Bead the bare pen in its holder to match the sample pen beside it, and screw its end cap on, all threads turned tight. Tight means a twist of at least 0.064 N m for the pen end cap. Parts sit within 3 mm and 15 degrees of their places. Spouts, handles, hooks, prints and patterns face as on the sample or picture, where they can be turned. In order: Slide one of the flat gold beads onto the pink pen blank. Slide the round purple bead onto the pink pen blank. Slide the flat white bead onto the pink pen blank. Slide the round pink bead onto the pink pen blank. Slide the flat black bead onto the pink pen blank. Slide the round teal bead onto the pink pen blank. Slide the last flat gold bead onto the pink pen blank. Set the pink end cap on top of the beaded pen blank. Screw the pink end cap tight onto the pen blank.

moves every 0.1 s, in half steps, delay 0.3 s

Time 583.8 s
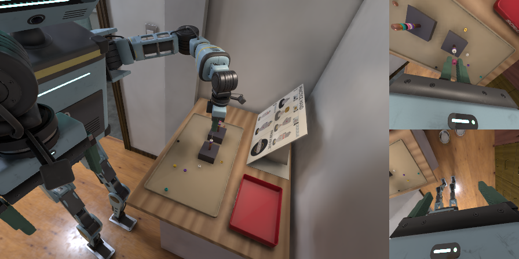C541 R458577293500600500453500412110e399558258 L537633404500600500493500400012e504569473

L500518500
L500522500
L500532500
L500542500
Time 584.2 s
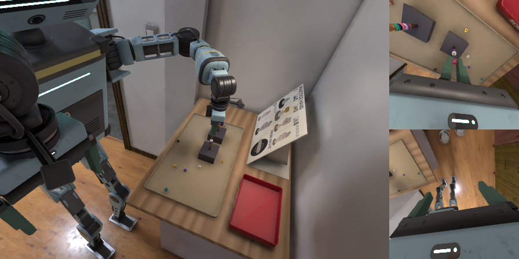C541 R458577293500600500453500412110e399558258 L537638404500600500493500400012e504571473

L500540500
L500528500e501504497
L500516500
hold
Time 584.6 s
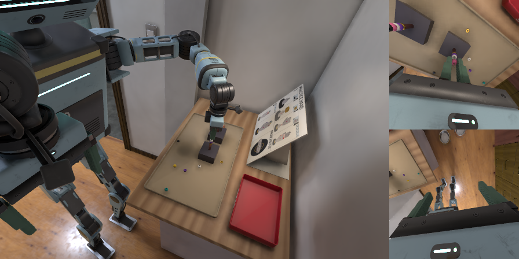C541 R458577293500600500453500412110e399558258 L537645404500600500493500400012e505574472

hold
hold
hold
L500500500500500500513
